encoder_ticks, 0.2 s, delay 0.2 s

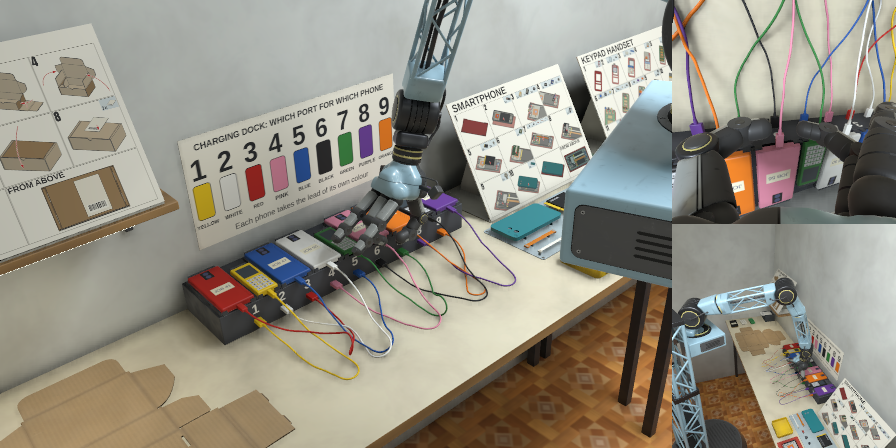R joints 37 69 9 93 20 25 -124, 656 -253 86, 8 30 -95, 30 90 31, 30, tips 0 -27 157, 30 119 162, 0 26 160, -30 124 158. Torso joints 794. Base. Camera 17 808 822, 52 -71 -48, -83 -55 -8
2470,2836,2150,3109,2280,2332,634,30,0,-27,157,30,119,162,0,26,160,-30,124,158,794,0,0,2048

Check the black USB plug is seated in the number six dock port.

2466,2703,2191,3309,2258,2130,672,30,0,-28,158,30,125,157,0,26,160,-30,125,157,794,0,0,2048
